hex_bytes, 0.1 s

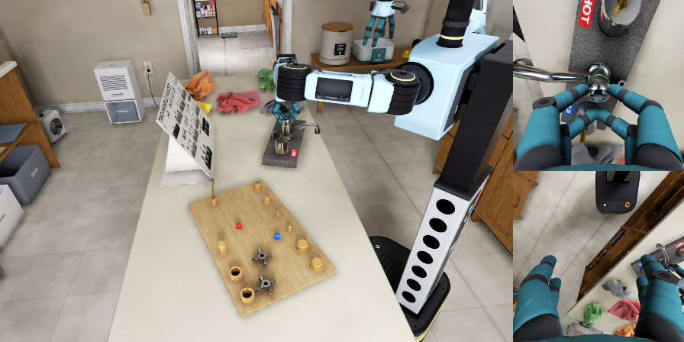R 452 398 1337, 0 100 0, -70 0 -71, 112, tips 19 -66 131, 19 66 131, -19 66 131, -19 -66 131. L 91 654 1201, 0 100 0, -100 0 -4, 25, tips 19 20 129, 19 -21 130, -19 -6 126, -19 4 125. Base. Camera 767, -2 61 80, 100 4 0

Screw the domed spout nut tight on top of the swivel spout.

8008008008008008000008008008008008008008008008008008008008007EB8008047FC8DAE9880180E80D8007F980D8007F180B800800800800800800
